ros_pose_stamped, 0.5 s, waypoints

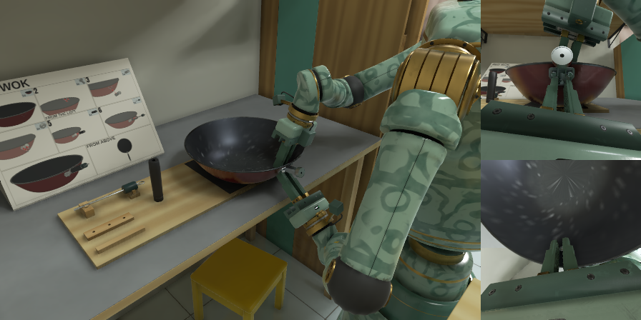R 375 145 87, 25 18 -95, -10 -97 -21, 9. L 357 152 60, 80 -21 56, -13 -98 -18, 12. Base. Camera 24 830 537, 49 -71 -50, -82 -57 1
right_pose: {position: {x: 0.3749, y: 0.1448, z: 0.0865}, orientation: {x: -0.986, y: 0.060, z: -0.119, w: 0.098}}
right_gripper: {position: 0.0086}
left_pose: {position: {x: 0.3565, y: 0.1524, z: 0.0600}, orientation: {x: 0.458, y: -0.110, z: 0.882, w: 0.018}}
left_gripper: {position: 0.0123}
base: {forward: 0.0000, left: 0.0000, turn_left: 0.000}

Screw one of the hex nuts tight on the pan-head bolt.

right_pose: {position: {x: 0.3750, y: 0.1447, z: 0.0872}, orientation: {x: -0.986, y: 0.060, z: -0.119, w: 0.099}}
right_gripper: {position: 0.0060}
left_pose: {position: {x: 0.3554, y: 0.1493, z: 0.0599}, orientation: {x: 0.471, y: 0.011, z: 0.848, w: 0.242}}
left_gripper: {position: 0.0003}
base: {forward: -0.0002, left: 0.0000, turn_left: 0.000}
